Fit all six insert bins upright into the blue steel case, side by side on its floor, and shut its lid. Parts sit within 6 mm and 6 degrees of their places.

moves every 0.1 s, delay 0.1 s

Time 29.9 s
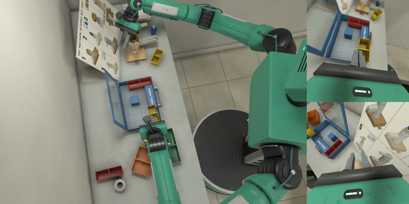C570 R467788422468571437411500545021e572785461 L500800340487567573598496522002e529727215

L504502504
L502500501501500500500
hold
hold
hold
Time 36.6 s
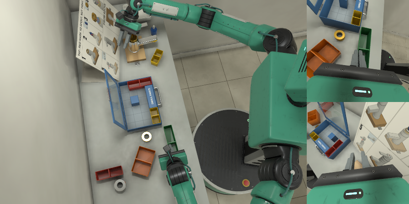C570 R468787421468571437411500545021e572785461 L519804308488575565597495523002e555735188

L469489542e454486538
L466494547
L464497549502500502500
L464498548503500502500
L467498543503500502500
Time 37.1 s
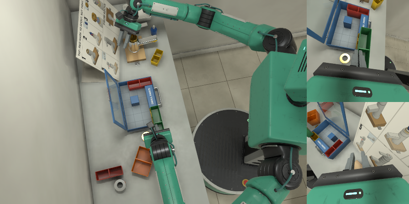C570 R467788421468571437411500545021e572785461 L503799330489575566597495522002e534730209

L472500536502500501500e475505537
L479503526502500501500e482506529
L487505517e489506518
L494504508e494505510
L498502502
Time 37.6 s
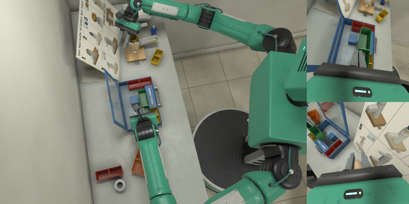C570 R467788422468571437411500545021e572785462 L490800348488572568598496521002e522732226

hold
hold
hold
L501503499
L502507498501500501500
L502509498
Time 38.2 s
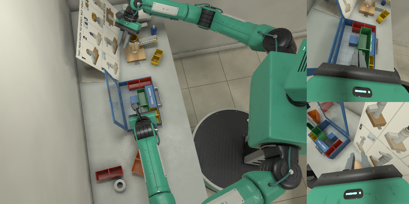C570 R468788422468571437411500545021e572785462 L489801349488572568598496521002e522733227

L502509499
L503508500
L505507501
L503508500499500500500
L501510499498500500500
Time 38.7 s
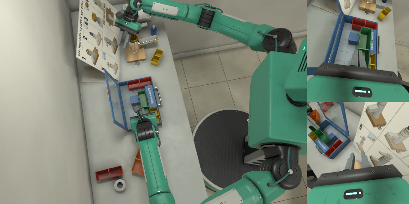C570 R467788422468571437411500545021e572785462 L490806349488571569598496521002e522735227

L500513499497500500500
L501514499497500499500
L501513499
L501511498
L501508499e498502504
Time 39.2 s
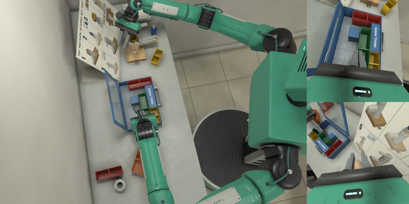C570 R467788422468571437411500545021e572785462 L490813349488574566598496521002e520737229

L501504499e498500504
L502502500e499502502
hold
hold
hold
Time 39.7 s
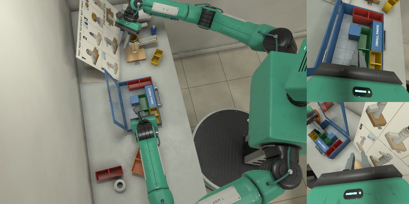C570 R468788422468571437411500545021e572785461 L490815348488574566598497522002e520738230

L501501500500500500519
hold
L501499500
L502495500
L502488499
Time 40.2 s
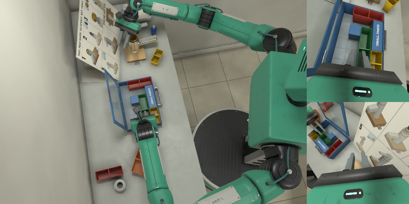C570 R467788422468571437411500545021e572785461 L490816348488575566598496522021e520738230

L501482498
L497477491
L493477482
L488481467501499501500
L483488454
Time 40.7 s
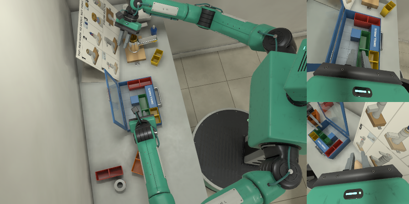C570 R467788422468571437411500545021e572785462 L488807345488575566598497522021e522734225

L480495445501500501500
L478498443502500501500e525513467
L477499441502499501500
L477498441
L478499442501499501500
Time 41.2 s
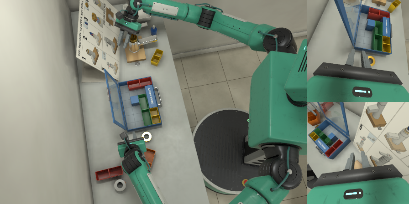C570 R467788421468571437411500545021e572784461 L476803317486573567597498523021e536739206

L477499441
L478499442501500501500
L477499442501499502500
L479501447501499502500e510504492
L483502455
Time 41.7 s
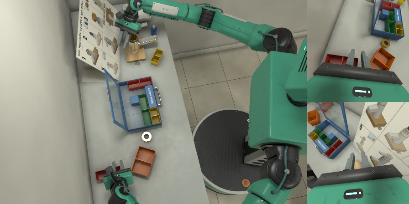C570 R467788421468571437411500545021e572784461 L463803286484571569597499524021e547745195

L487503467
L492505479
L496504490
L499501496
hold
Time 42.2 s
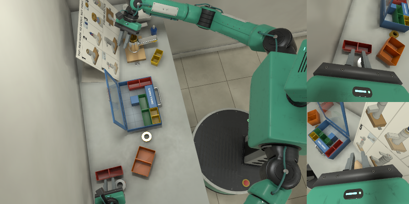C570 R467788421468571437411500545021e572785462 L457806270483570569597500524021e549746193

L501499500
hold
hold
L499503511
L496507522
L495513527
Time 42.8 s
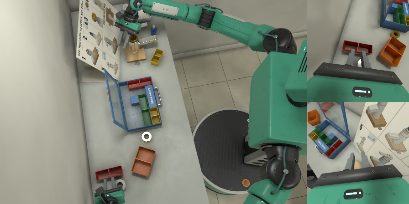C570 R468787421468571437411500545021e572785461 L456807272483571569597500524021e548747194

L495516524
L498517515
L500515506
L501508501
hold
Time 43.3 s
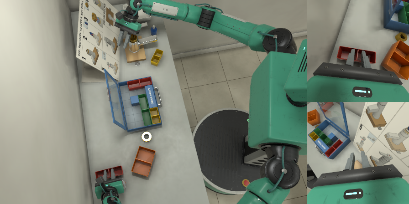C570 R467788421468571437411500545021e572785462 L454815280483571569597500524021e542751199

hold
L501499500
L501499500500500501479
L501500500
hold
hold
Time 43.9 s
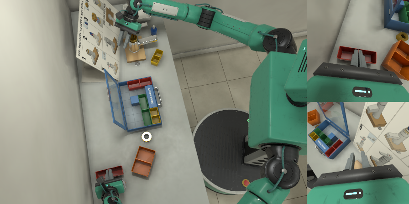C570 R467788421468571437411500545021e572785462 L454816281482570569597501524002e542751199

L501499500
L501497500
L501494500
L501486500
L502477502500499500500e501488498
L507468507500496500500e502482496
L511465513500492500500
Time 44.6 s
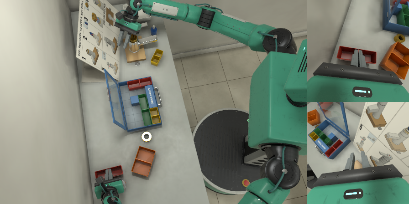C570 R467788421468571437411500545021e572785462 L454811281482570569597500525002e543748198

L516473520500486500500
Re498500498 L519485523500480499500e505474495
L520491524500478500500
L517494520500480500500
L515497517500482499500e494476507
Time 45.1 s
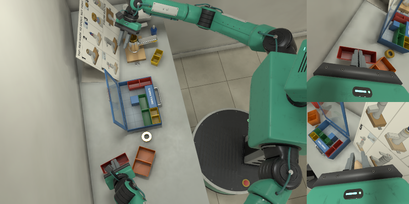C570 R467788421468571437411500545021e572785461 L462799290464571561586501551002e547735195

L514499515500483499500e492481509
L514500515500482500500e490493510
L516500517500479500500
L517498519500476500500
L518499521500473500500
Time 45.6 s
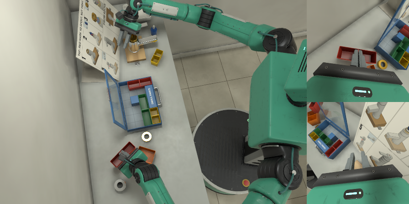C570 R467788421468571437411500545021e572785461 L470799299446571546565500576002e544729198

L518499525500469500500e465511535
L518499530500466501500e455508552
L515498536500464501500e449506569
L509499542500466500500e451507580
Re499499499 L500499549499468500500e456508590
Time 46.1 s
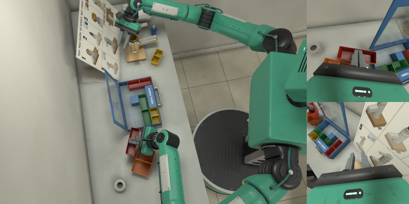C570 R467788421468571437411500545021e572785461 L479799314430570510513499599002e526735219

L493499556499475500500e466511589
Re500497499 L488499560500488500500e479507576
L485501561e487507565
L482499560501500500500e493507559
L482498559502501500500e496504557
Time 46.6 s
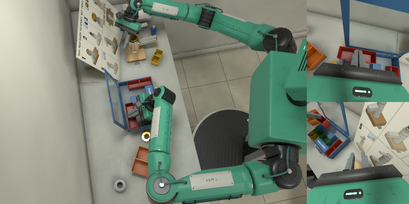C570 R468788422468571437411500545021e572785462 L476799343431570484478500598002e512739261

L485501553502501501500
L487501544
L492504529
L495505518
L497503507
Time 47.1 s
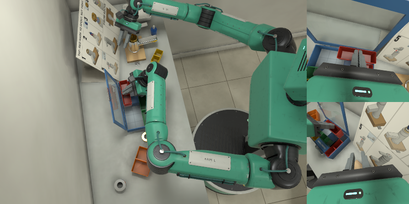C570 R468788422468571437411500545021e572785462 L469800370430570485478498597002e512742286

L498500501
hold
L501499499
hold
hold
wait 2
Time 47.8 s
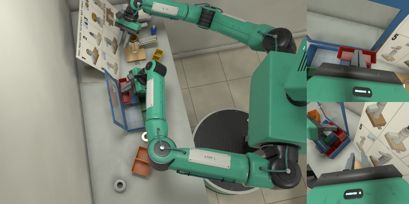C570 R467788422468571437411500545021e572785462 L468801372430570486478498598002e513743289

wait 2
L500501498
L499504498
L499506498
L500505499
L500503499501500500500
L500503498
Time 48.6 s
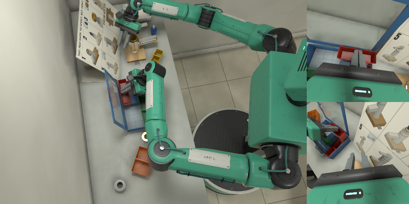C570 R467788422468571437411500545021e572785462 L467803371430570486478498598002e513744288

L500506498500500500500
L501510499499500500500
L501514501498500500500
L501516502
L501516501
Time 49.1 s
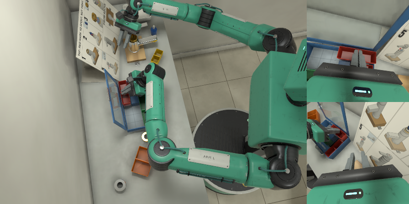C570 R467788422468571437411500545021e572785462 L467808372430570485478499598002e513747290

L500512500
L501508499
L501505499
L501502499
hold
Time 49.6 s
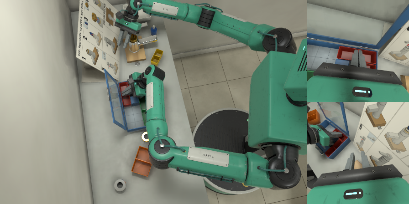C570 R468788422468571437411500545021e572785462 L467814372430570485478499598002e514750291

hold
L501500499500500499519
hold
L500498499
L501495499
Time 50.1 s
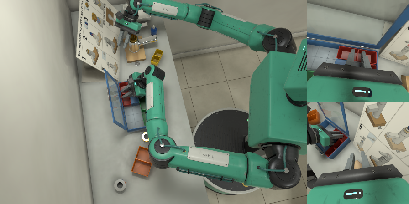C570 R467788422468571437411500545021e572785462 L467815372431571485478500598021e514751291

L501489499
L502483500
L506478504500501500500
L512477511500503500500
L523481522500507501500
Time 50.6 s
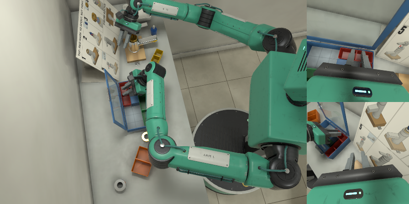C570 R467788422468571437411500545021e572785462 L468807374431571486480500598021e513747291

L533488532500511501500
L539493540500515500500e505496523
L542497543500517500500e506496525
L544499544500519500500
L544500545500520500500
